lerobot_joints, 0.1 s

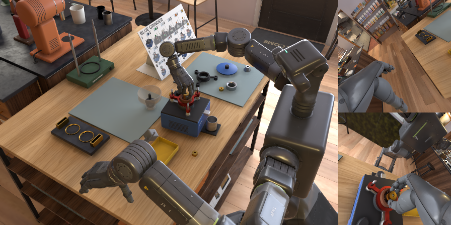R joints 105 28 -113 57 138 -105 -128, 493 -211 181, 0 0 -100, -91 41 0, 22, tips 15 28 125, 25 64 125, 6 65 125, -10 43 56, -22 41 51. L joints 11 109 18 94 107 -78 9, 399 488 408, 0 0 -100, -100 0 0, 96, tips 15 12 123, 21 -106 124, 4 -106 125, -13 -107 122, -28 -104 102. Torso joints 296. Base. Camera 27 858 1142, 34 -65 -68, -90 -44 -2
{"right_j1.pos": 104.6, "right_j2.pos": 27.6, "right_j3.pos": -112.9, "right_j4.pos": 57.4, "right_j5.pos": 137.5, "right_j6.pos": -105.4, "right_j7.pos": -127.7, "right_grip.pos": 23, "right_thumb_x.pos": 15.4, "right_thumb_y.pos": 27.7, "right_thumb_z.pos": 124.6, "right_index_x.pos": 24.7, "right_index_y.pos": 64.0, "right_index_z.pos": 125.5, "right_middle_x.pos": 5.9, "right_middle_y.pos": 65.2, "right_middle_z.pos": 125.2, "right_ring_x.pos": -9.9, "right_ring_y.pos": 42.8, "right_ring_z.pos": 56.0, "right_little_x.pos": -21.8, "right_little_y.pos": 41.4, "right_little_z.pos": 50.6, "left_j1.pos": 11.1, "left_j2.pos": 109.3, "left_j3.pos": 18.2, "left_j4.pos": 93.5, "left_j5.pos": 106.5, "left_j6.pos": -78.0, "left_j7.pos": 9.4, "left_grip.pos": 100, "left_thumb_x.pos": 15.0, "left_thumb_y.pos": 12.0, "left_thumb_z.pos": 123.1, "left_index_x.pos": 21.1, "left_index_y.pos": -105.6, "left_index_z.pos": 124.2, "left_middle_x.pos": 4.0, "left_middle_y.pos": -106.2, "left_middle_z.pos": 125.3, "left_ring_x.pos": -12.6, "left_ring_y.pos": -106.9, "left_ring_z.pos": 121.5, "left_little_x.pos": -28.2, "left_little_y.pos": -104.4, "left_little_z.pos": 102.2, "t1.pos": 295.7, "forward.pos": 0.0, "left.pos": 0.0, "turn_left.pos": 0.0}

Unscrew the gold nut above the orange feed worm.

{"right_j1.pos": 106.4, "right_j2.pos": 37.1, "right_j3.pos": -113.1, "right_j4.pos": 67.2, "right_j5.pos": 142.4, "right_j6.pos": -88.5, "right_j7.pos": -102.2, "right_grip.pos": 29, "right_thumb_x.pos": 15.4, "right_thumb_y.pos": 24.1, "right_thumb_z.pos": 123.5, "right_index_x.pos": 24.8, "right_index_y.pos": 66.2, "right_index_z.pos": 125.0, "right_middle_x.pos": 5.9, "right_middle_y.pos": 67.1, "right_middle_z.pos": 124.6, "right_ring_x.pos": -10.1, "right_ring_y.pos": 42.3, "right_ring_z.pos": 55.8, "right_little_x.pos": -21.4, "right_little_y.pos": 41.4, "right_little_z.pos": 50.5, "left_j1.pos": 11.2, "left_j2.pos": 109.1, "left_j3.pos": 18.1, "left_j4.pos": 93.7, "left_j5.pos": 106.3, "left_j6.pos": -78.0, "left_j7.pos": 9.5, "left_grip.pos": 100, "left_thumb_x.pos": 15.0, "left_thumb_y.pos": 12.0, "left_thumb_z.pos": 123.1, "left_index_x.pos": 21.1, "left_index_y.pos": -105.6, "left_index_z.pos": 124.2, "left_middle_x.pos": 4.0, "left_middle_y.pos": -106.2, "left_middle_z.pos": 125.3, "left_ring_x.pos": -12.6, "left_ring_y.pos": -106.9, "left_ring_z.pos": 121.5, "left_little_x.pos": -28.2, "left_little_y.pos": -104.3, "left_little_z.pos": 102.2, "t1.pos": 297.1, "forward.pos": 0.0, "left.pos": -0.1, "turn_left.pos": 0.0}
